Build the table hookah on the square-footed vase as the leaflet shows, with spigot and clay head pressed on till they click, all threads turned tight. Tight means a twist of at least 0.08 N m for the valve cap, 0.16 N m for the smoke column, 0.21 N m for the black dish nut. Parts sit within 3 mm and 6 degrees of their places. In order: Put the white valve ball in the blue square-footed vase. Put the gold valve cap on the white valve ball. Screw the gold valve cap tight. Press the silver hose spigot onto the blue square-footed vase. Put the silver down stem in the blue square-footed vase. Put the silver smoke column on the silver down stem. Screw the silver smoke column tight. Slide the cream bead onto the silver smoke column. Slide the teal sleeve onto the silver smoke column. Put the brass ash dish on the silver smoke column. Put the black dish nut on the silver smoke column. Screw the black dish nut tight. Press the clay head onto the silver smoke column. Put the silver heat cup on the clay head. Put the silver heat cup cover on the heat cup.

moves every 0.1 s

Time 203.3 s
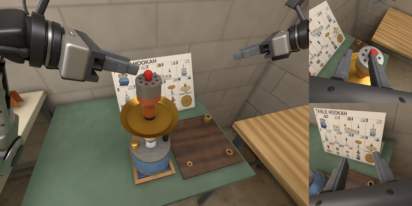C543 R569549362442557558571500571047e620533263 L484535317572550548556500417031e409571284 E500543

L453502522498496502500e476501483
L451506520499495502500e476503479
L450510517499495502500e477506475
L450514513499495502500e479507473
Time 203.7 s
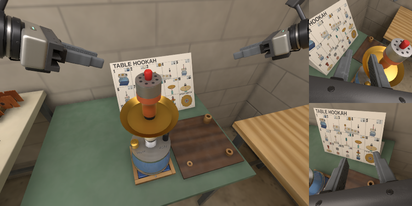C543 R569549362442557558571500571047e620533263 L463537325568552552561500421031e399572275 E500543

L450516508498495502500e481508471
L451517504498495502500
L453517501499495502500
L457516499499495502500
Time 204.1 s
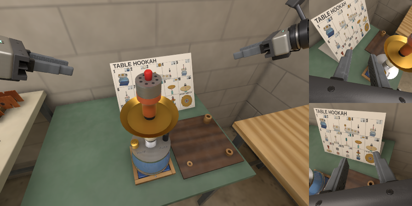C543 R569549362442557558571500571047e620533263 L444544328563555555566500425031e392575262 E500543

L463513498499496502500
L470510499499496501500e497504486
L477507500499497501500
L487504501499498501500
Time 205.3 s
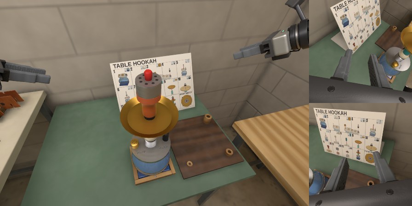C543 R569549362442557558571500571047e620533263 L427549327558557558571500429031e389577255 E500543

done
